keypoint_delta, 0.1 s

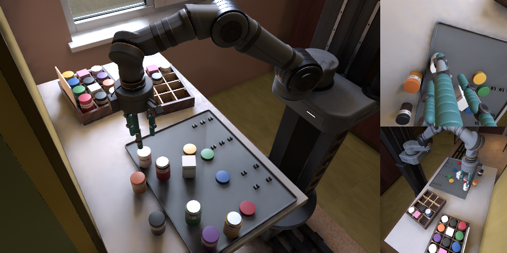R -137 657 599, 0 100 0, 0 0 100, 55. Camera 779, 1 72 70, 100 -2 0

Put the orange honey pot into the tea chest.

R498507445499499499498500499
